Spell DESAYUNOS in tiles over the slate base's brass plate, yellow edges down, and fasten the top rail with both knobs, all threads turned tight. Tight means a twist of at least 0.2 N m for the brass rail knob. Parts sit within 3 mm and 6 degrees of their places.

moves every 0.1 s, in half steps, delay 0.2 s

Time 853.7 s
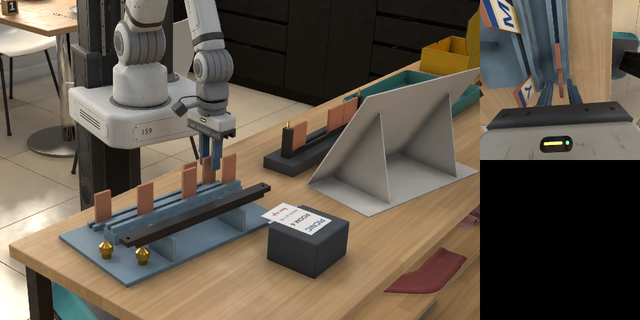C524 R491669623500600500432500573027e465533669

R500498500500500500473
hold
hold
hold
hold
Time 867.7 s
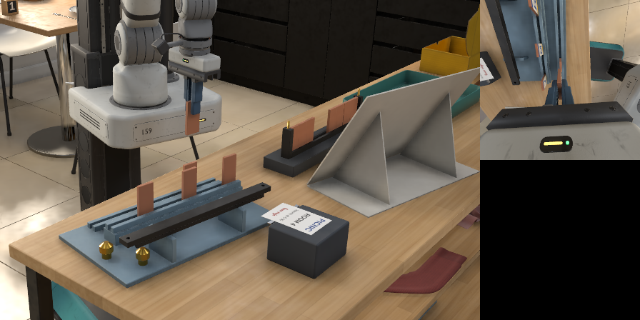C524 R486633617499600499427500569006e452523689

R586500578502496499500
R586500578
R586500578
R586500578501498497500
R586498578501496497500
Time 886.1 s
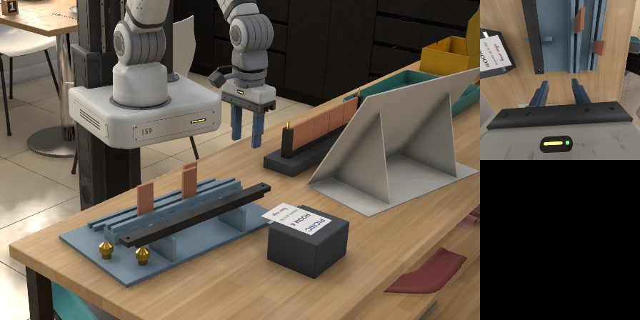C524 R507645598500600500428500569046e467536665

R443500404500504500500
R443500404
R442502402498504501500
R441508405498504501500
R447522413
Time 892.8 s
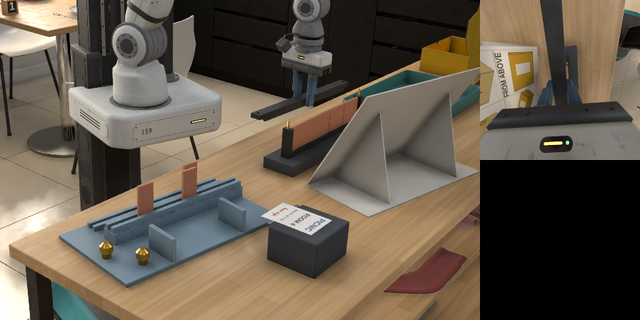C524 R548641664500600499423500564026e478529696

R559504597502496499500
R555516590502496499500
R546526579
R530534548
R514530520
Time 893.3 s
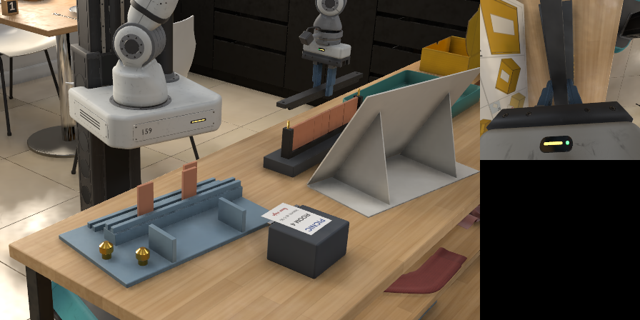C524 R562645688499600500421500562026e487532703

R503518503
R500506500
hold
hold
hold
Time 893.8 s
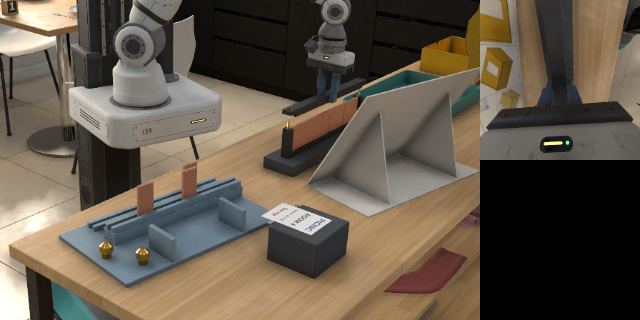C524 R563649691500600500421500562026e490534704

hold
R500504500
R500512500
R500514500
R500512500
R500510500
R500510500
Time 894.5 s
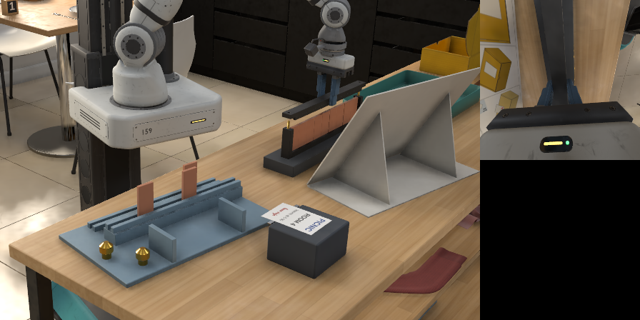C524 R564652691500600500421500562026e492534703

R500508500
R498506501
R498504501
hold
hold
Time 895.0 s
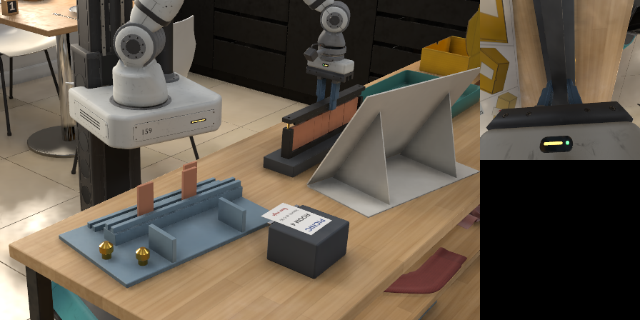C524 R564655691500600500421500562026e493535703

hold
R500502500
R500508500
R500512500
R500512500
R498510501
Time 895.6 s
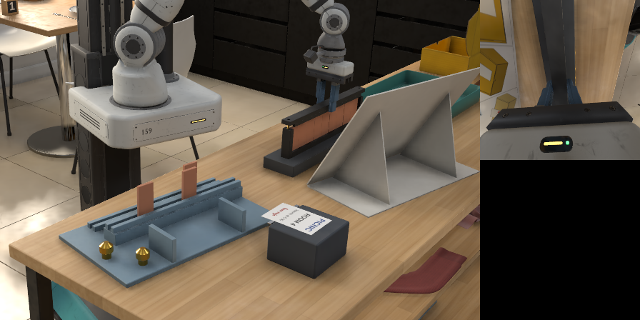C524 R564656691500600500421500562026e494536703

R498508501
R500504500
hold
hold
R500502500500500500520
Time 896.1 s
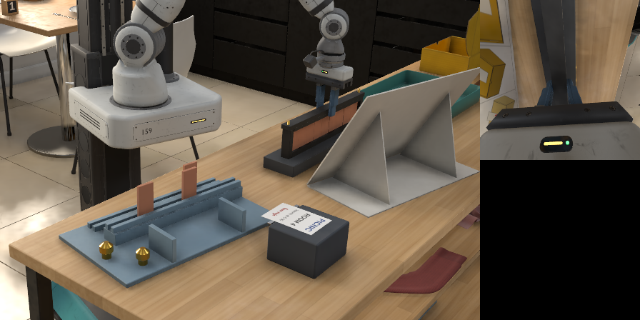C524 R563659691500600500421500562026e495537703

hold
hold
hold
hold
hold
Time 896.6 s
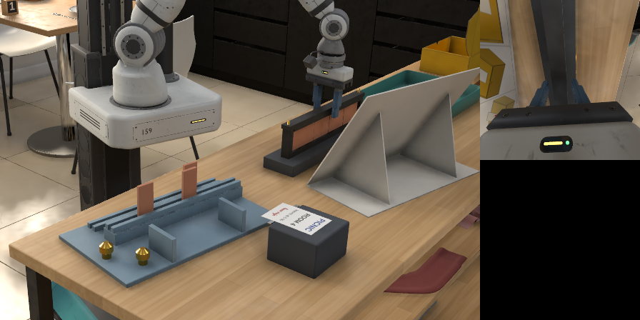C524 R564659691500600500421500562046e496537703

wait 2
R499482498
R499460498
R497432499
R494420496500500500494
R479428474
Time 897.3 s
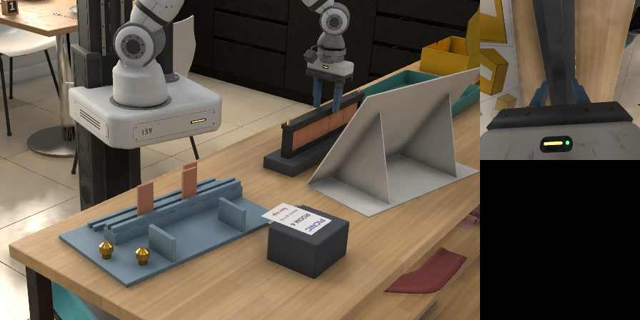C524 R563652691500600500421500562046e491534703

R458450448500502500500
R439474425
R430488416500502500500
R427496413
R429498412498504501500
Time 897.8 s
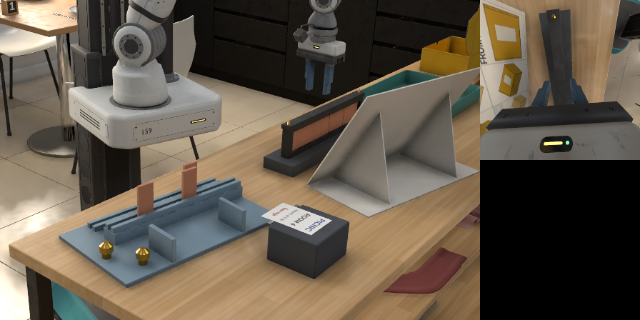C524 R552640677500600500422500563040e478528700

R429500412
R429500412
R427500413501502502500
R427500413
R426500411498504501500
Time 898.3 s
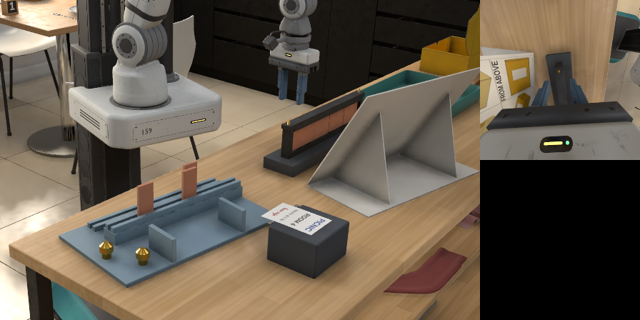C524 R534640654500600500423500564040e470526694

R428500410
R429500412498502501500
R429500412501502502500
R428500410501504502500
R428500410
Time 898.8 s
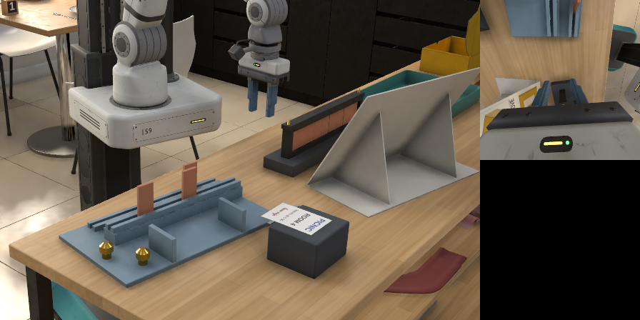C524 R515640631500600500425500566040e464526687

R428500410498502501500
R428500410498502501500
R430500409498504501500
R430500409
R429500412
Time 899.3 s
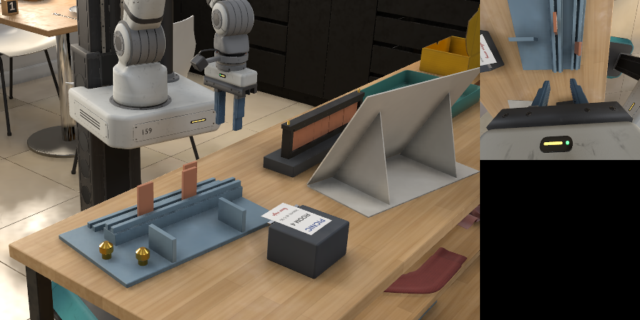C524 R497640608500600500427500568040e460529677

R428500410498502501500
R428500410500504500500
R428500410
R429500412498502501500
R429500412498502501500
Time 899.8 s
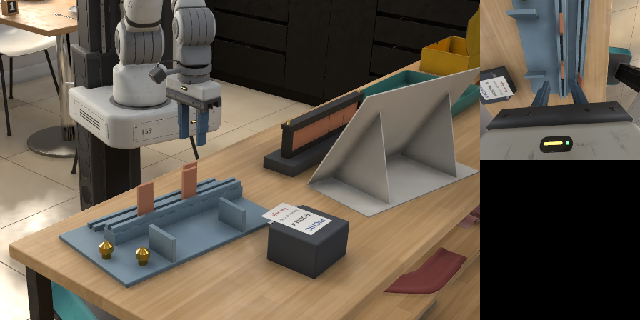C524 R480640588501600501428500570040e456533666

R429500412498504501500
R428500410
R428500410
R429502412501502502500
R429510412501504502500
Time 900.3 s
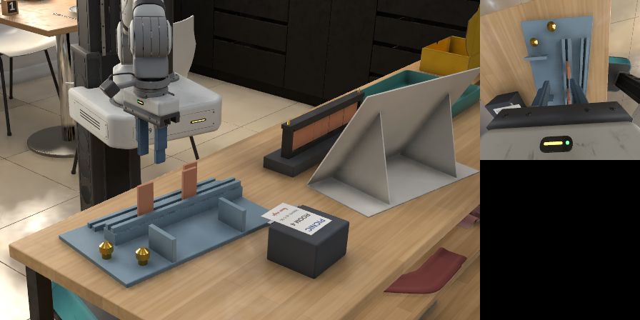C524 R460640562501600500430500571040e449544648

R433522417498504501500
R448546439
R468566463
R489562483
R498544494
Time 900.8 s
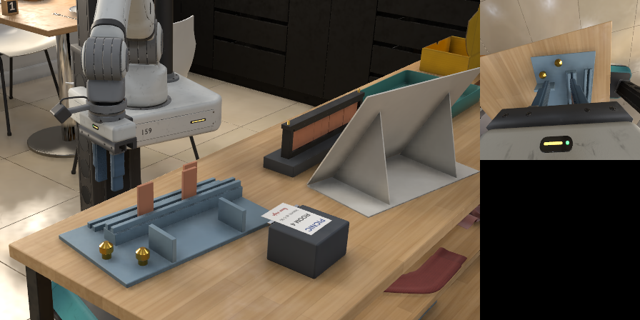C524 R445648545500600500431500573040e443559633

R501522502
R501508502500500500500
hold
hold
hold
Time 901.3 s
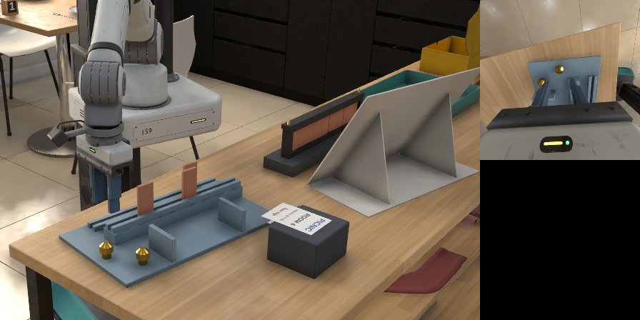C524 R445655544500600500431500573040e443561631

R499514498
R500532496
R500552496
R501562497
R500566500
R500562500
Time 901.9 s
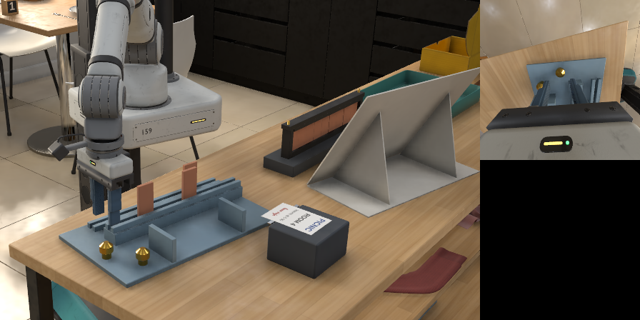C524 R445664543500600500431500573040e443566628

R499552498
R500542500
R500532500
R498526501
R500514500
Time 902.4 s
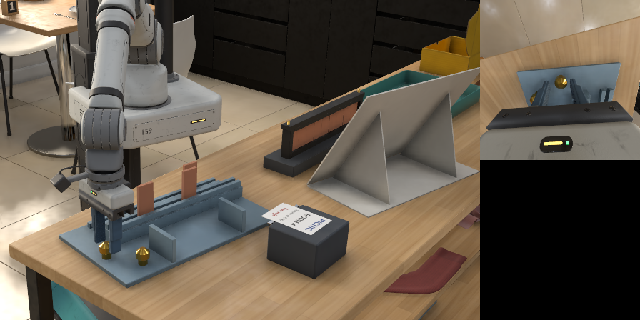C524 R445677543500600500431500573040e443572625

hold
hold
R498498501500500500460
R498500501
hold
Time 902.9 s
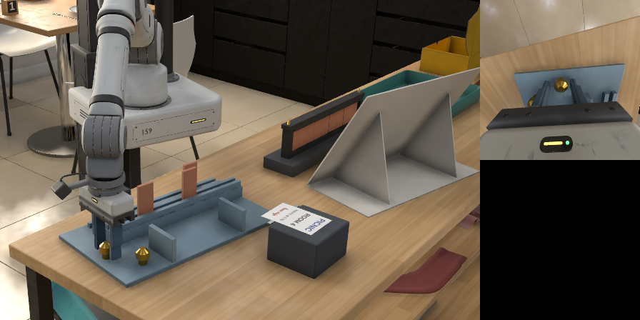C524 R445679543500600500431500573040e443573624

hold
hold
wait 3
R500484500
R500466500
R500442500
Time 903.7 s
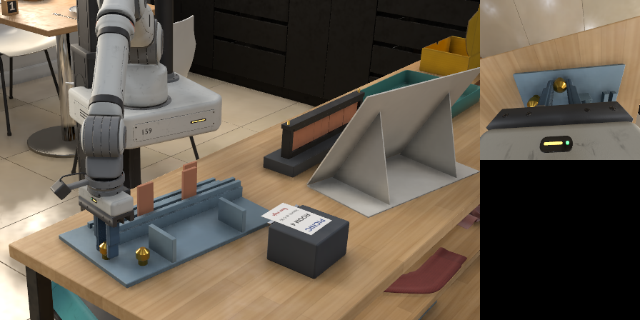C524 R445679543500600500431500573024e443572624

R500424500
R500412500
R500408500
R501408502
R502410506
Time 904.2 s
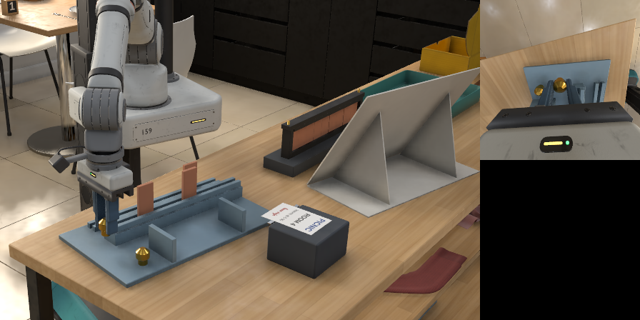C524 R445661543500600500431500573024e443564630

R514416520500498500500
R530426538500492500500
R549448560500476500500
R562470577502464499500
R568488587502460499500
